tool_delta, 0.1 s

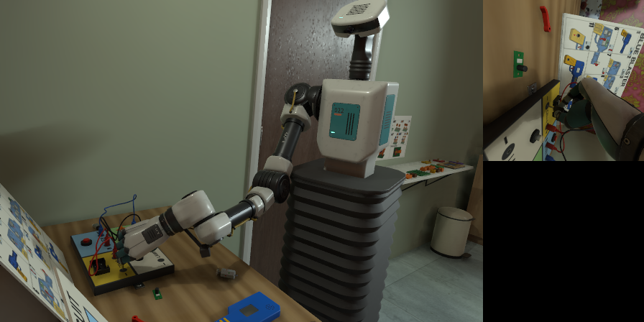R -261 439 751, -66 63 42, -50 5 -87, 3, tips 18 33 124, 16 55 126, 7 45 65, -10 43 57, -21 41 52. Base. Camera 501, 2 22 97, 100 -7 0

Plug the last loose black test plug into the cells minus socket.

R503500502500500500498t499507498i501492498m500500500r500500500l500500501 B500500500
